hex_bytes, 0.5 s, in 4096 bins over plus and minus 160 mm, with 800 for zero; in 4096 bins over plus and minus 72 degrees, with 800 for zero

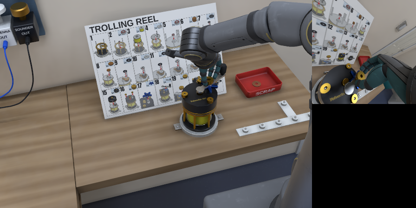R 113 661 760, -1 100 1, 60 0 80, 28, tips 12 19 104, 20 59 105, 4 59 105. Base. Camera 1658, -4 70 71, 100 6 0

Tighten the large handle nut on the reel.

8017E68138177EC1869EF81080580080080080080D80A800800800800
